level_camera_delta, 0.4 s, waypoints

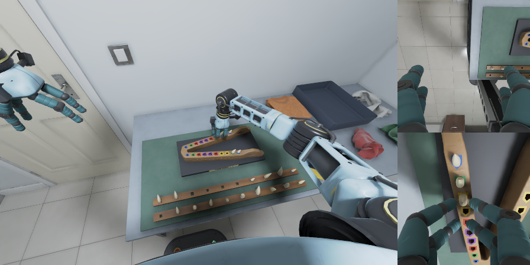R 98 605 463, -6 100 -2, 21 -1 -98, 16, tips 18 -17 130, 19 15 131, -19 12 130, -19 -12 130. L -380 281 267, 0 100 0, 98 0 21, 112, tips 19 66 131, 19 -66 131, -19 -66 131, -19 66 131. Base. Head -12 52. Camera 710, 0 79 61, 100 0 0

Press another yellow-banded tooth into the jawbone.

R495469471500485500504t500498500i500502500m500506500r500494501 L500500500500500500500 B500500500 E499500
